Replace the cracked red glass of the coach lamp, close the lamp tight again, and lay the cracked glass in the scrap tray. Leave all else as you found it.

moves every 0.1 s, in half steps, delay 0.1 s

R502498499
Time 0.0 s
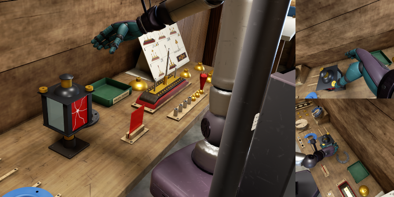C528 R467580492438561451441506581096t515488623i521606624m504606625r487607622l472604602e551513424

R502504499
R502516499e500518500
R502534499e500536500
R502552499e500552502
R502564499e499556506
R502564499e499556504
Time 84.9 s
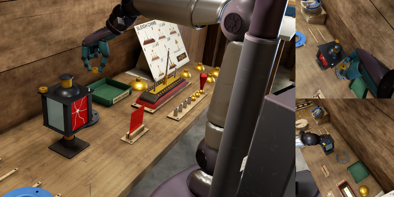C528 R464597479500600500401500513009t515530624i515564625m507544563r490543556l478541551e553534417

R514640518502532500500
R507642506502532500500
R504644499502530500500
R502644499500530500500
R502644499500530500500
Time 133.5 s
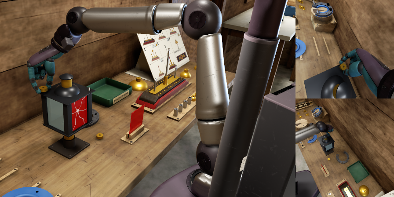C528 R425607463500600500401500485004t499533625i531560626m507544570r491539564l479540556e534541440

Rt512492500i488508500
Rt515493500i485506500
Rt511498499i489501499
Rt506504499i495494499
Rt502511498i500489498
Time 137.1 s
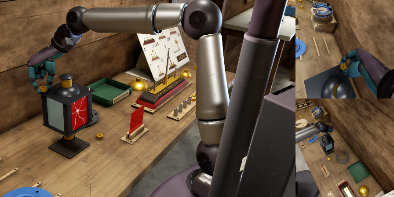C528 R425607463500600500401500485002t502534625i529558627m507544570r491539564l479540556e534541440

Rt496498500i504502500
Rt500496499i501504499
Rt506493500i494507500
Rt513492500i487508500
Rt515494500i485506500
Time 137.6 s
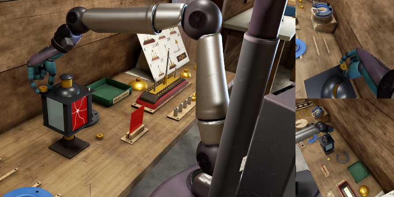C528 R425607463500600500401500484014t509527625i522566626m507544570r491539564l479540556e534541440

Rt511499499i491500499
Rt505506499i497493499
Rt502511498i501488498
Rt500512498i501488498
Rt498511498
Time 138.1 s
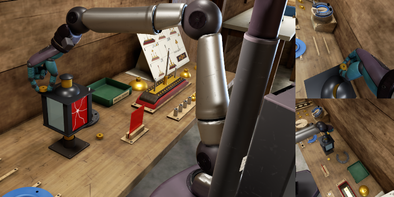C528 R425607462500600500401500484010t516529624i515563626m507544570r491539564l479540556e534541440

Rt497511498i502489497
Rt497511498i504489497
Rt496512498i505489497
Rt495513497i505488496
Rt496514497i504487496
Rt497514498
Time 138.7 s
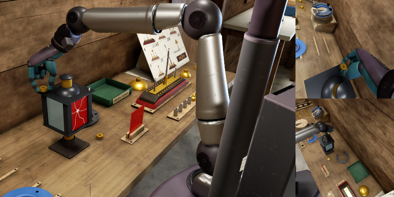C528 R425607463500600500401500485007t508530625i523561626m507544570r491539564l479540556e534541440

Rt500514498i501487497
Rt501514498
Rt496501500i504499500
Rt495498500i505502500
Rt497496500i502503500
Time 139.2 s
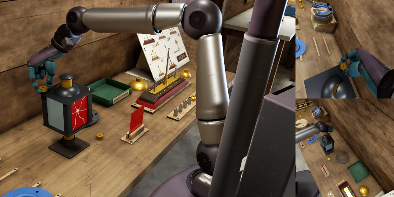C528 R425607463500600500401500485002t500534625i530558626m507544570r491539564l479540556e534541440

Rt503494500i496506500
Rt511492500i489508500
Rt516493500i486507500
Rt513497500i489502500
Rt507503499i494496499
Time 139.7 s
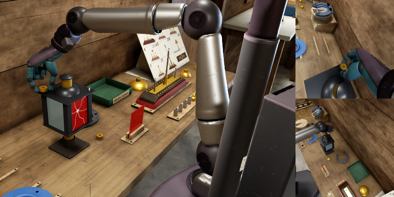C528 R425607463500600500401500484016t515525625i517567626m507544570r491539564l479540556e534541440

Rt502510498i499490498
Rt500513498i501487498
Rt498511498i502489498
hold
Rt497511498i503489497
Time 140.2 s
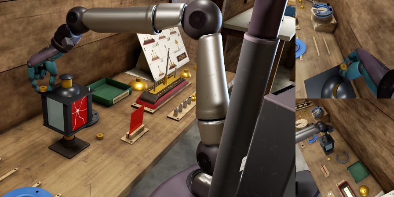C528 R425607462500600500401500484010t515529625i516563626m507544570r491539564l479540556e534541440

Rt496512497i504489496
Rt495513497i505488496
Rt496514498i505488497
Rt497514498i504487497
Rt499514498i502487497
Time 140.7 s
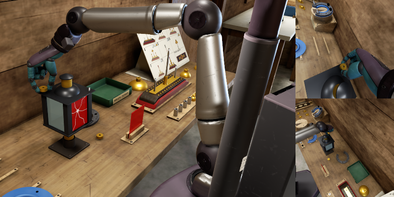C528 R425607463500600500401500485005t506532625i526560626m507544570r491539564l479540556e534541440

Rt501514498i500487497
Rt496503500i502498500
Rt495499500i504501500
Ri503502500
Rt501495500i499505500
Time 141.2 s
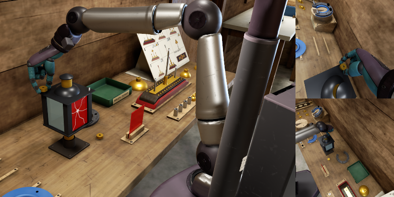C528 R425607463500600500401500485004t499533625i531559626m507544570r491539564l479540556e534541440

Rt508492500i492508500
Rt514492500i487508500
Rt515494500i487505500
Rt509501499i492499499
Rt504508498i497492498
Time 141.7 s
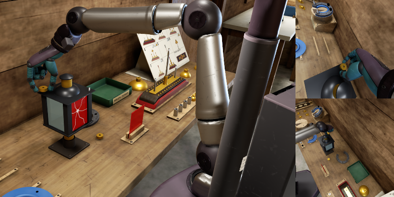C528 R425607463500600500401500484014t516526625i515566626m507544570r491539564l479540556e534541440

Rt501512498i501487498
Rt498511498i502488498
hold
Rt497511498i502489497
Rt497511498i504489497
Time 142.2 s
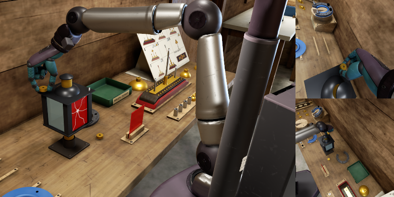C528 R425607462500600500401500484010t515529625i516563626m507544570r491539564l479540556e534541440

Rt496512498i505489497
Rt496513497i505488496
Rt496514497i503487496
Rt498515498i502487497
Rt500514498i500487497
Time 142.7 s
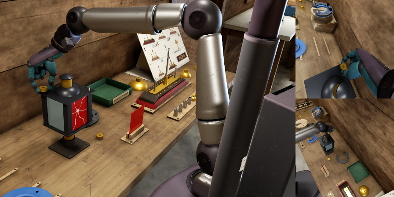C528 R425607463500600500401500485005t505532625i526560626m507544570r491539564l479540556e534541440

Rt497503500i503497500
Rt496500500i504500500
Rt495499500i504502500
Rt498497500i501504500
Rt505494500i495507500
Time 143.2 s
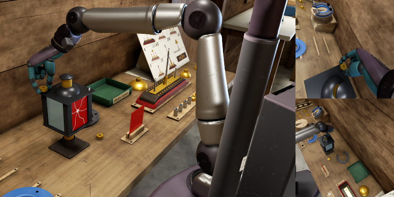C528 R425607463500600500401500484006t499532625i531561626m507544570r491539564l479540556e534541440

Rt512492500i488507500
Rt516493500i486506500
Rt512498499i490501499
Rt506505499i495495499
Rt502511498i500489498
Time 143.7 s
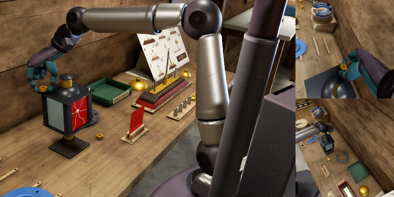C528 R425607463500600500401500484013t516527624i515565626m507544570r491539564l479540556e534541440

Rt500512498i501487498
Rt498511498
Rt497510498i502489497
Rt497511498i504489497
Rt496512498i505489497
Rt496513498i505488497
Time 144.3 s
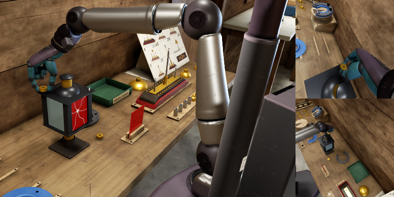C528 R425607463500600500401500485009t513529625i519562626m507544570r491539564l479540556e534541440

Rt496514497i504488496
Rt498514497i503487496
Rt499514498i501487497
Rt501514498i499487497
Rt496502500i503498500
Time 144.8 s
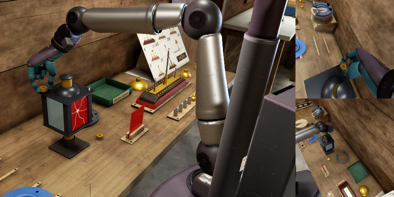C528 R425607463500600500401500485003t504533625i527559626m507544570r491539564l479540556e534541440

Rt495499500i505501500
Rt496498500i503503500
Rt502495500i498506500
Rt510492500i491508500
Rt515492500i486507500
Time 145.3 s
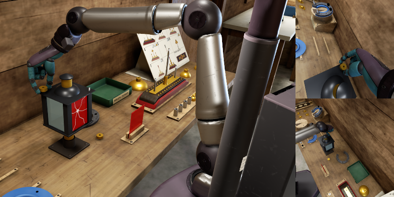C528 R425607463500600500401500484009t503530625i527563626m507544570r491539564l479540556e534541440

Rt513496499i487503499
Rt508502499i493497499
Rt503508498i498491498
Rt501512498i501488498
Rt499511498i502489498
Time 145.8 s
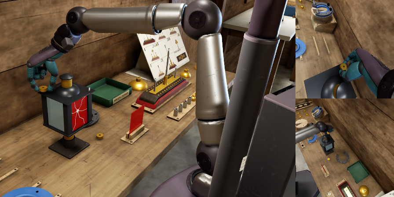C528 R425607463500600500401500484010t516528624i515563625m507544570r491539564l479540556e534541440

Rt498511498i502489498
Rt497511498i503489497
Rt497511498i504489497
Rt496512498i505488497
Rt496513498i504488497
Rt496514498i503487497
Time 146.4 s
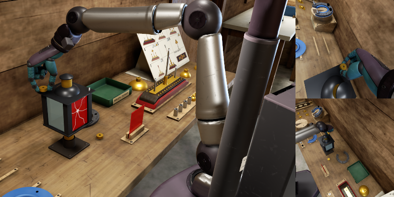C528 R425606463500600500401500485008t510530625i522562626m507544570r491539564l479540556e534541440

Rt498515498i502487497
Ri500487497
Rt497503499i503497499
Rt496500499i504500499
Rt495498500i504502500
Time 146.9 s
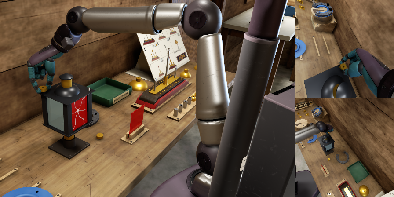C528 R425607463500600500401500485002t501534624i529558626m507544570r491539564l479540556e534541440

Rt499496500i500504500
Rt506493500i494507500
Rt514492500i488508500
Rt515494500i486506500
Rt511499500i491500500
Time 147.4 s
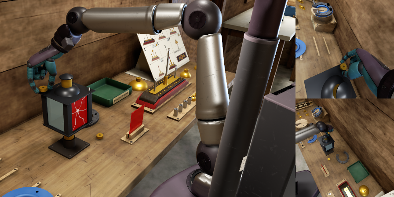C528 R425607463500600500401500484015t512525625i519567626m507544570r491539564l479540556e534541440

Rt505506499i496493499
Rt502512498i501488498
Rt500512498i501488498
Rt498511498i502489497
Rt497510498
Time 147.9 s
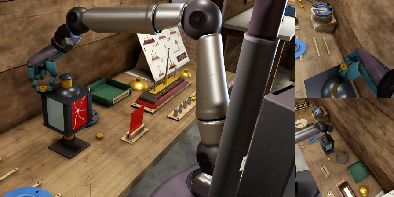C528 R425607463500600500401500484009t516529625i515563626m507544570r491539564l479540556e534541440

Rt497511497i504489496
Rt496512497i505489497
Rt496513498i505488497
Rt496514498i504487497
Rt497514498i502487497
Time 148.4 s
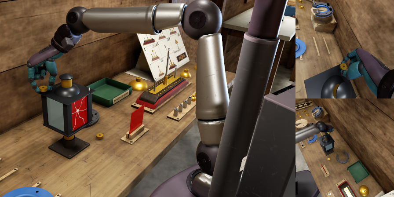C528 R425607463500600500401500485006t507531625i525560626m507544570r491539564l479540556e534541440

Rt499514498i500487497
Rt501514498
Rt496501500i503499500
Rt495498500i505502500
Rt497497500i503503500
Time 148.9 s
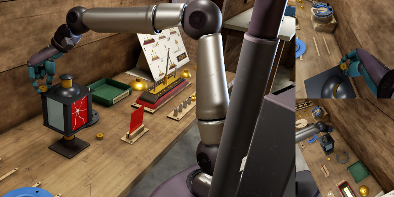C528 R425607463500600500401500485002t500534625i530558627m507544570r491539564l479540556e534541440

Rt503494500i497506500
Rt511492500i490507500
Rt516493499i486506499
Rt513497499i489502499
Rt507503499i494497499
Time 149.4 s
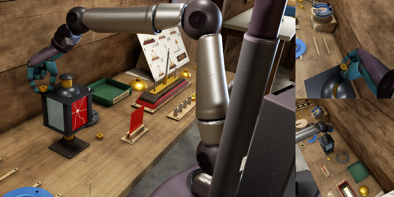C528 R425607463500600500401500484014t515526624i516566626m507544570r491539564l479540556e534541440

Rt502509499i499491499
Rt501512498i501488498
Rt498511498i501489498
Ri502489497
Rt497511498i503489497
Rt497512498i505489497
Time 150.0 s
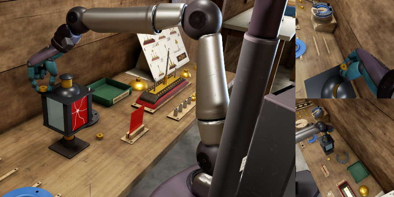C528 R425607462500600500401500484009t514529625i517563626m507544570r491539564l479540556e534541440

Rt496513498i505488497
Rt496514498i505488497
Rt497514498i503487497
Rt498514498i501487497
Rt500514498i499487497
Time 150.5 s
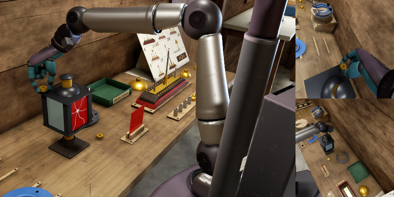C528 R425606463500600500401500485004t505533625i526559627m507544570r491539564l479540556e534541440

Rt497502499i503498499
Rt495499499i504501499
Rt496498500i504502500
Rt500495500i499505500
Rt508493500i492507500
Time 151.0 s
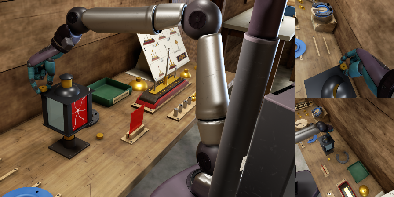C528 R425607463500600500401500485005t499532625i531560626m507544570r491539564l479540556e534541440

Rt515492500i487507500
Rt515494500i487505500
Rt510500500i492499500
Rt504508499i497492499
Rt501513498i501487498
